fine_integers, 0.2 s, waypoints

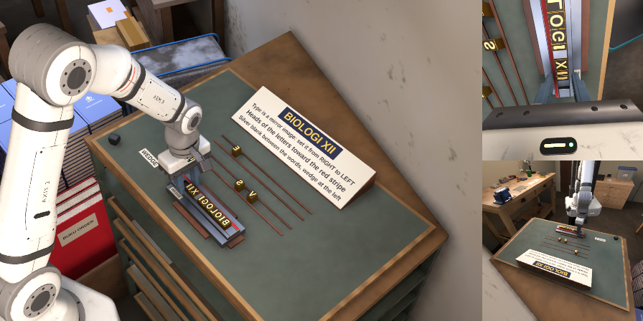R 482 -85 55, 0 0 -100, -91 41 0, 30. Camera -234 -567 1092, 60 29 -75, 44 -90 0
48217,-8501,5549,-17046,26371,16,3029

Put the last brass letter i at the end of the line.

48212,-8486,5536,-17049,26376,-10,3190
